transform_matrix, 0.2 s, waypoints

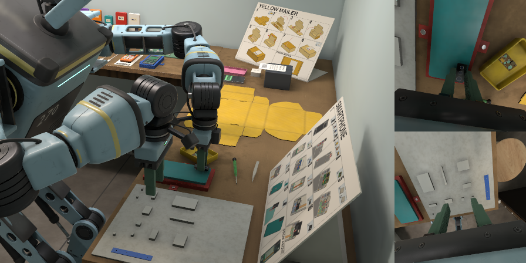R 480 -232 138, 0 1 -100, 0 -100 -1, 44. L 530 26 38, 1 -1 -100, 0 100 -1, 19. Base. Camera 728 -940 676, -19 86 -48, 97 24 4
right matrix: 1.000 0.002 -0.001 0.480 0.002 -1.000 0.010 -0.232 -0.001 -0.010 -1.000 0.138; gripper: 0.044
left matrix: -1.000 -0.004 0.008 0.530 -0.004 1.000 -0.013 0.026 -0.008 -0.013 -1.000 0.038; gripper: 0.019
base: 0.000 0.000 0.000

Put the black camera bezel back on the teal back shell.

left matrix: -1.000 0.005 0.008 0.531 0.005 1.000 -0.013 0.027 -0.008 -0.013 -1.000 0.033; gripper: 0.000
